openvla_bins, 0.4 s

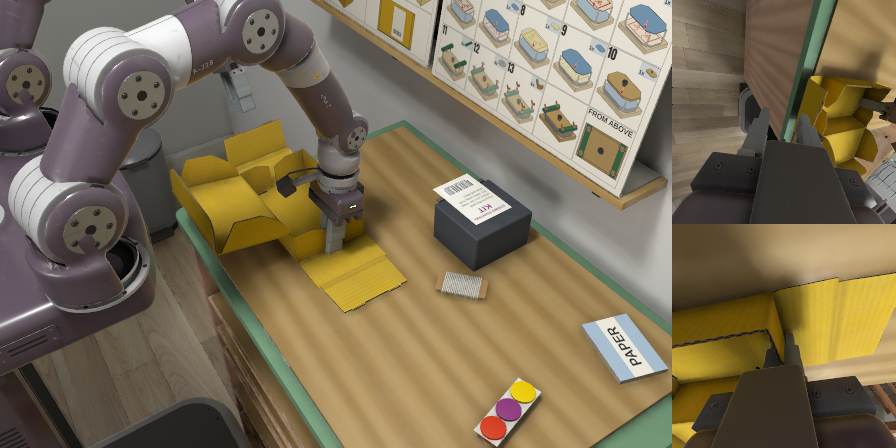R -8 32 1148, -8 80 60, 52 54 -66, 7. L -187 -240 1334, 29 90 32, 45 16 -88, 40. Base. Camera 814, -6 -74 -67

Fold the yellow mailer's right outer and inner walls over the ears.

128 128 128 128 128 128 1 136 168 153 120 132 125 109 128 128 128
